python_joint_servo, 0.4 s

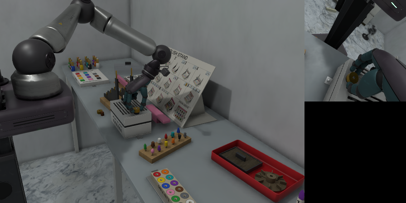R joints -47 72 -63 95 -126 -95 -28, 418 52 124, 1 0 -100, -99 13 -1, 24, tips 16 27 125, 24 66 125, 6 65 125, -10 40 66, -21 39 59. Torso joints 749. Base. Camera -23 -860 599, 45 80 -40, 87 -49 1
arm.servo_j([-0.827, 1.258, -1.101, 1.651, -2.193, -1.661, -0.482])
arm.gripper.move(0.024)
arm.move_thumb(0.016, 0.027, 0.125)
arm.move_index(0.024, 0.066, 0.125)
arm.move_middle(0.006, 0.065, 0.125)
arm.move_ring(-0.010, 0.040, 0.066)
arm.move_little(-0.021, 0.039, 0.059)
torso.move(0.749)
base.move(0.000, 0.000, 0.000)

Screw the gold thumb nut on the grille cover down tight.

arm.servo_j([-0.875, 1.272, -1.108, 1.637, -2.270, -1.628, -0.621])
arm.gripper.move(0.020)
arm.move_thumb(0.015, 0.028, 0.124)
arm.move_index(0.023, 0.064, 0.125)
arm.move_middle(0.006, 0.062, 0.125)
